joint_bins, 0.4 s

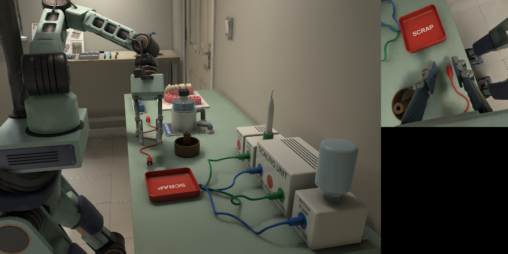R joints 83 -67 89 141 43 56 66, 283 -22 82, -4 -55 -84, -100 7 1, 36. Torso joints 357. Base. Camera 222 -914 450, 18 92 -35, 98 -20 0

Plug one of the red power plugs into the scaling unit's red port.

128 128 131 128 129 127 131 66 129 128 128 128
